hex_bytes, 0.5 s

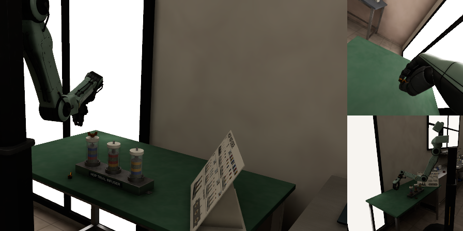R -450 479 1811, 0 100 0, -61 0 79, 7, tips 20 43 149, 32 67 150, 8 70 149, -13 52 67. Base. Camera 660, 1 23 97, 100 -5 0

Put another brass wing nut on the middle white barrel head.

8007FD7FC800800800FFF8008008008008008008008008008008008002118017FB
